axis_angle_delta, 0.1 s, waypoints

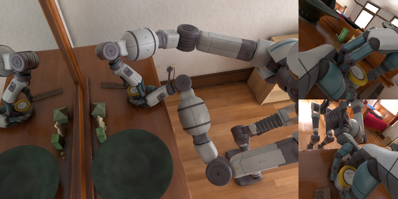R 845 -227 47, 1 -1 -100, -70 71 -1, 57, tips 21 20 153, 31 98 154, 4 96 154. L 839 -218 14, 73 -53 -42, -58 -82 3, 35, tips 22 -19 153, 23 -93 154, 9 -56 79. Camera 900 469 983, -11 -55 -83, -98 19 0

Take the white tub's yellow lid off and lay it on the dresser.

right position: -0.1 0.1 0.1; rotation: 0.10 0.43 0.90 1.1; gripper: 4.2; thumb: 0.0 0.4 0.0; index: -0.1 -0.2 -0.1; middle: 0.0 -0.1 -0.1
left position: 0.0 0.1 -0.1; rotation: 0.20 -0.20 -0.96 1.1; gripper: 2.0; thumb: 0.0 -4.0 -1.1; index: 0.4 3.9 -1.2; middle: 0.0 0.1 0.0
